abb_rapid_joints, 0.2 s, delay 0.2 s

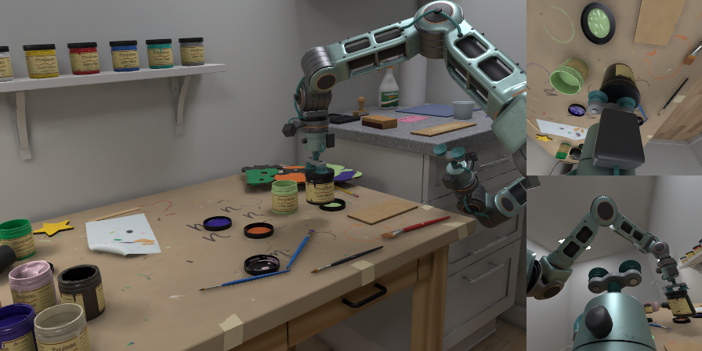R joints 51 22 82 110 -52 -33 62, 379 73 163, 0 61 79, 100 0 1, 40. L joints 129 -16 -51 89 -64 -38 -78, 568 333 122, -1 0 -100, -99 16 1, 0. Torso joints 502. Camera -271 1084 443, 79 -55 -27, -59 -81 -5
T_ROB_R: MoveAbsJ [51.3,21.8,82.1,110.4,-52.0,-32.9,62.5], vmax, fine, tool0;
T_ROB_R: g_MoveTo 40.0;
T_ROB_L: MoveAbsJ [128.8,-16.0,-50.7,88.9,-64.4,-38.0,-77.8], vmax, fine, tool0;
T_ROB_L: g_MoveTo 0.0;
Set_torso [501.5];

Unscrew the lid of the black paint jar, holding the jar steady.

T_ROB_L: MoveAbsJ [143.5,-14.5,-43.5,100.0,-66.2,-43.3,-79.6], vmax, fine, tool0;
